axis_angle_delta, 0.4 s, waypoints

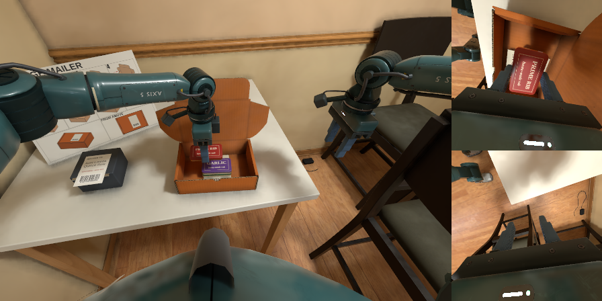R 476 -324 157, 0 0 -100, 100 3 0, 50. L 518 36 113, 0 0 -100, 100 2 0, 58. Base. Head -3 46. Camera 110 -4 528, 70 -4 -72, -5 -100 0

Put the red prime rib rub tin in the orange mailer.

right position: 0.0 0.0 0.0; rotation: 0.94 -0.34 -0.03 0.1
left position: 0.5 -3.1 -5.7; rotation: -0.48 -0.84 -0.24 0.4; gripper: 4.7
base: 0.0 0.0 0.0
